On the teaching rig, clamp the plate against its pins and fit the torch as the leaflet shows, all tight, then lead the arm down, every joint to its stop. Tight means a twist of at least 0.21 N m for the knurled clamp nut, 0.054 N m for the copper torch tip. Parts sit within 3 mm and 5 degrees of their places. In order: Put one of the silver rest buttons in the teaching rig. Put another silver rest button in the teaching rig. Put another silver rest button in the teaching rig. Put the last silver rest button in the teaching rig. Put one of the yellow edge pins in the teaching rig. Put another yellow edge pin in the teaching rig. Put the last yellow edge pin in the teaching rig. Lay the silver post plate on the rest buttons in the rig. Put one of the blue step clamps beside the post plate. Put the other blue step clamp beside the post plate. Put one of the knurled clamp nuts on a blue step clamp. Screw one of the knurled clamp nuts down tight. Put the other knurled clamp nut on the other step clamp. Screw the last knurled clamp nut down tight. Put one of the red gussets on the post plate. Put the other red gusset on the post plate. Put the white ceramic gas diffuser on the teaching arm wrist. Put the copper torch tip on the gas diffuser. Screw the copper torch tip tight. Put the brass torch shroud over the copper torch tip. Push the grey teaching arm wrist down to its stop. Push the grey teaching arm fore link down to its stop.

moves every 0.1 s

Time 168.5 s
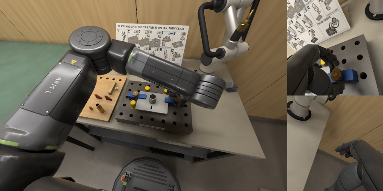C553 R613562271500600500537500593096t515488623i521606624m504606625r487607622l472604602e619529173 L532598314499600503523503403039t514480624i523426625m506426625r490460566l478461559e463537311 E512544

L498499500500452500500
L499499500500468501500
hold
L499499499500498500500
hold
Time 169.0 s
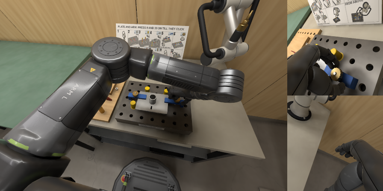C553 R613562271500600500537500593096t515488623i521606624m504606625r487607622l472604602e619529173 L532599314497600503564504424040t515481624i523426625m506426625r490460566l478461559e473541308 E512544

hold
L499499500t500496500i500505500m500505500
Lt500490500i500510500m500510500
Lt500489500i500511500m500511500
Lt500494499i500503499m500502499
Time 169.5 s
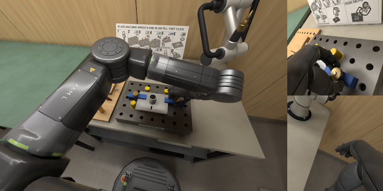C553 R613562271500600500537500593096t515488623i521606624m504606625r487607622l472604602e619529173 L532599314498600503564504423029t515476624i524432625m506432625r490460566l478461559e473541308 E512544

Lt503484496i499505498m499506497r500500497l500500498
Lt505473490i498510496m499511494l501500497
Lt505470488i498513496m499513494r500500497
L499498499t506468488i498516495m500516494r500500497l501499498
L498498499500508500500t505470488i498517495l501499498
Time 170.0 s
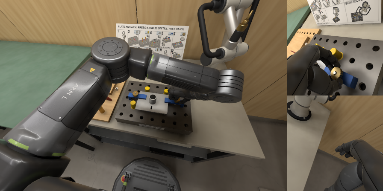C553 R613562271500600500537500593096t515488623i521606624m504606625r487607622l472604602e619529173 L532599314498600503564503423021t514470623i523434625m506434624r490460562l479460556e473541308 E512544

L498498499500525499500t504473489i498516495r500500497l500500498
L498498498500540499500t502480494i498512497m500511496r500500497l500500498e472486509
L498498498500546500500t501482494i499510497m500509496l500500498
L499499499500547500500t500483495i499510497m500509497r500499497l500499498
L499499499500547500500t498482494i499511497l500499498e459491508
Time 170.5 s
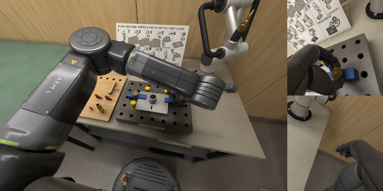C553 R613562271500600500537500593096t515488623i521606624m504606625r487607622l472604602e619529173 L531598314500600503507503400022t517471624i524434625m506435625r490459558l479460553e459536312 E512544

L499499498500548499500t497480493i498512496m500510496
L499499498500548499500t496477492i498513496m500511496r500499499l500499499
L498499499500546500500t495477491i498513496m500512495e456502503
L497499499500542500500t494475491m500513495r500499499
L498499498500540499500t493475490i498514495m500511495r499499499
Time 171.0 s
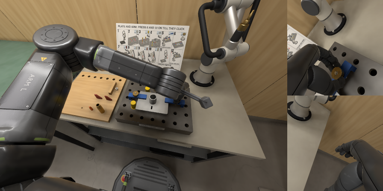C553 R613562271500600500537500593096t515488623i521606624m504606625r487607622l472604602e619529172 L531598314502600503439503421020t519470624i523434625m506436625r490458557l478458551e438535314 E512544

L499499498499539499500t493476491i498515495
L499499498499538500500t492477491e480500498
L499499498499538500500t490478491m501510496
L498499499500538499500
L498499501500537499500t488479492i499513496m501513495
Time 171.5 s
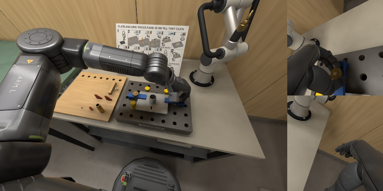C553 R613562271500600500537500593096t515488623i521606624m504606625r487607622l472604602e619529173 L531598314503600501402503481020t519470623i523434625m505434625r489457556l478458551e428537314 E512544

L498499500499532499500
L499499500500519500500t490477491
L499499501500507500500
Lt489478492i499510497
hold
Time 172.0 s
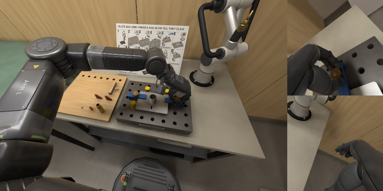C553 R613562271500600500537500593096t515488623i521606624m504606625r487607622l472604602e619529173 L531598314504600500401504510020t518470624i524437625m505434625r489457556l478458551e428542314 E512544

Lt491482494i499508498m501511496
Lt495492497i499503499m501505498
Lt500500499i499500500m500499500
Lt499501500i500499500
Lt499502500i500498500m500498500
Lt498502500i500498500m500498500
Lt499505500i500496500m500496500r500500501
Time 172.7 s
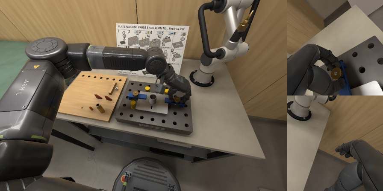C553 R613562271500600500537500593096t515488623i521606624m504606625r487607622l472604602e619529173 L531598314504600500401504510026t518473624i524433625m505431625r489457556l478458551e428542314 E512544

Lt498508500i499492500m500494500r501502503l500500503
Lt498507500m501496500r500502506l501502505
Lt498504500r500501504l500501503
Li500499500l501502504
L499499499500489500500t499500501r500500502l501501504
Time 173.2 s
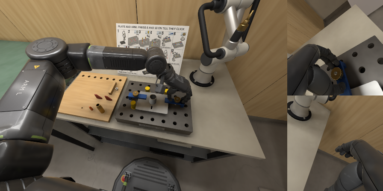C553 R613562271500600500537500593096t515488623i521606624m504606625r487607622l472604602e619529173 L531598314504600500400504509040t516481624i524425625m506426625r490459561l478460556e428542314 E512544

L499499499500476500500l501501503
L500499499500468500500r500500502l500500502
L500499498500465500500r500500502e507487499
L500499498500462500500r500500502
L500499499500459499500t500501500r500500502
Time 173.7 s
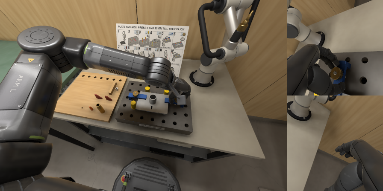C553 R613562271500600500537500593096t515488623i521606624m504606625r487607622l472604602e619529173 L531599314503600501409503459039t515480625i524426625m506426625r490460565l478461559e430535314 E512544

L501499500500456499500e528497502
L501499500500448500500
L500499500500442501500e555494498
L500498500500437500500
L500498500501445501500
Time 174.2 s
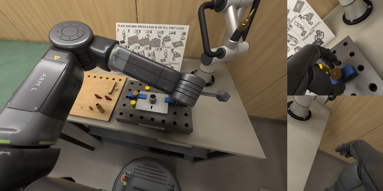C553 R613562271500600500537500593096t515488623i521606624m504606625r487607622l472604602e619529173 L532598314502600503487503401040t515481625i524426625m506426625r490459566l478461559e451534313 E512544

L499499500500466501500
L498499500500487501500
hold
hold
Lt500498500m500501500
